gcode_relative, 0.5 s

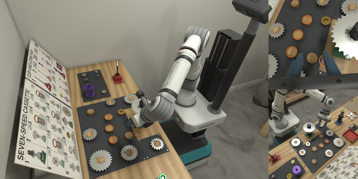R 528 225 123, 26 -52 -82, -93 -36 -7, 43. Camera 721 701 762, -28 -70 -66, -94 35 3

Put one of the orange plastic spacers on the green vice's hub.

G91 G1 X-9.2 Y-0.3 Z-21.4 A3.2 B0.3 C-19.7 S51.1
